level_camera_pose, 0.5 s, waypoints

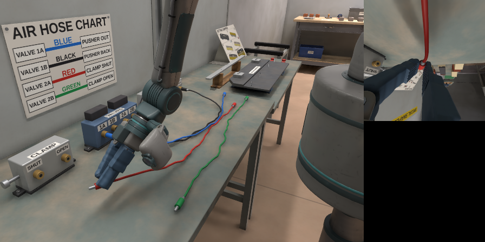R -183 411 515, -55 70 -46, 53 -13 -84, 13. Base. Camera 1346, 0 44 90, 100 0 0
R454603379445570454553487416013 B500500500

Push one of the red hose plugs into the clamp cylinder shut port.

R432605383429571499496495400000
